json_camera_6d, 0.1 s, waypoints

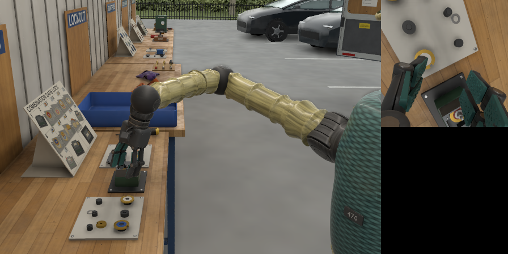R -205 125 1245, -31 89 33, -76 -45 48, 59. Base. Camera 660, 2 -94 -33
{"arm": {"position": [-0.205, 0.125, 1.245], "rotation": [-0.576, 0.100, -0.811, -0.755, -0.446, 0.481], "gripper": 0.059}, "base": [0.000, 0.000, 0.000]}

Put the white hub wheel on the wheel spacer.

{"arm": {"position": [-0.199, 0.167, 1.233], "rotation": [-0.418, 0.264, -0.869, -0.903, -0.224, 0.366], "gripper": 0.059}, "base": [0.000, 0.000, -0.001]}
